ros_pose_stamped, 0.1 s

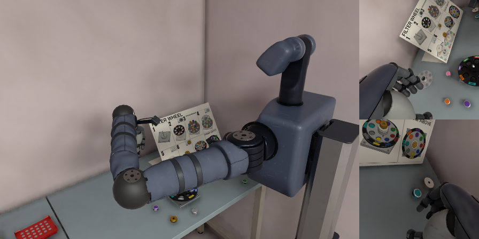R 405 -201 59, 0 1 -100, 51 -86 -1, 21, tips 15 22 125, 15 72 126, 6 43 74, -10 40 66, -21 39 60. L 489 280 321, 0 0 -100, -64 77 0, 42, tips 15 -18 125, 21 -75 125, 4 -75 125, -12 -76 122, -27 -78 109. Camera -285 844 891, 63 -65 -42, -72 -69 -3
right_pose: {position: {x: 0.4048, y: -0.2008, z: 0.0592}, orientation: {x: -0.965, y: -0.263, z: -0.003, w: 0.005}}
right_gripper: {position: 0.0211}
right_thumb: {thumb_x: 0.0150, thumb_y: 0.0217, thumb_z: 0.1246}
right_index: {index_x: 0.0148, index_y: 0.0723, index_z: 0.1257}
right_middle: {middle_x: 0.0064, middle_y: 0.0434, middle_z: 0.0739}
right_ring: {ring_x: -0.0099, ring_y: 0.0401, ring_z: 0.0660}
right_little: {little_x: -0.0214, little_y: 0.0394, little_z: 0.0597}
left_pose: {position: {x: 0.4894, y: 0.2801, z: 0.3214}, orientation: {x: -0.341, y: 0.940, z: 0.001, w: 0.000}}
left_gripper: {position: 0.0423}
left_thumb: {thumb_x: 0.0150, thumb_y: -0.0180, thumb_z: 0.1245}
left_index: {index_x: 0.0210, index_y: -0.0753, index_z: 0.1251}
left_middle: {middle_x: 0.0041, middle_y: -0.0753, middle_z: 0.1248}
left_ring: {ring_x: -0.0125, ring_y: -0.0757, ring_z: 0.1217}
left_little: {little_x: -0.0275, little_y: -0.0779, little_z: 0.1088}

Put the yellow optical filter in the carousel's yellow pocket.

right_pose: {position: {x: 0.4028, y: -0.2663, z: 0.0497}, orientation: {x: -0.990, y: -0.139, z: -0.002, w: 0.000}}
right_gripper: {position: 0.0213}
right_thumb: {thumb_x: 0.0147, thumb_y: 0.0213, thumb_z: 0.1246}
right_index: {index_x: 0.0146, index_y: 0.0721, index_z: 0.1256}
right_middle: {middle_x: 0.0064, middle_y: 0.0437, middle_z: 0.0739}
right_ring: {ring_x: -0.0099, ring_y: 0.0400, ring_z: 0.0659}
right_little: {little_x: -0.0210, little_y: 0.0394, little_z: 0.0595}
left_pose: {position: {x: 0.4895, y: 0.2803, z: 0.3215}, orientation: {x: -0.341, y: 0.940, z: 0.001, w: 0.001}}
left_gripper: {position: 0.0421}
left_thumb: {thumb_x: 0.0147, thumb_y: -0.0180, thumb_z: 0.1237}
left_index: {index_x: 0.0210, index_y: -0.0755, index_z: 0.1251}
left_middle: {middle_x: 0.0041, middle_y: -0.0754, middle_z: 0.1249}
left_ring: {ring_x: -0.0125, ring_y: -0.0756, ring_z: 0.1216}
left_little: {little_x: -0.0274, little_y: -0.0777, little_z: 0.1088}
